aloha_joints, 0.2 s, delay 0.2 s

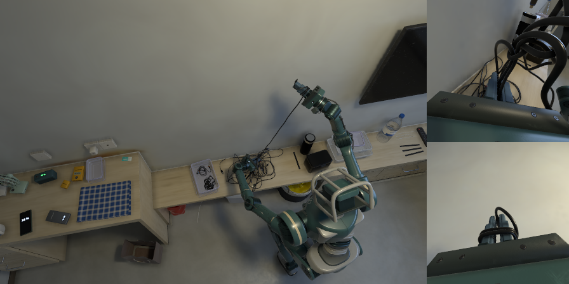R joints 112 7 -31 68 38 -56 -58, 549 -32 943, 82 48 31, -18 -28 94, 9. L joints 51 15 -43 36 112 -65 -94, 617 72 132, 18 -90 -39, -98 -19 0, 5. Torso joints 182. Base. Camera -151 631 1998, 48 -15 -86, -40 -91 -7
[0.886, 0.269, -0.752, 0.630, 1.961, -1.141, -1.646, 0.05, 1.960, 0.120, -0.546, 1.184, 0.672, -0.972, -1.020, 0.08, 0.182, 0.000, 0.000, 0.000]

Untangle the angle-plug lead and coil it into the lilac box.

[0.869, 0.275, -0.750, 0.646, 1.958, -1.122, -1.634, 0.00, 1.960, 0.140, -0.536, 1.197, 0.690, -0.977, -1.037, 0.00, 0.182, 0.000, 0.000, 0.000]
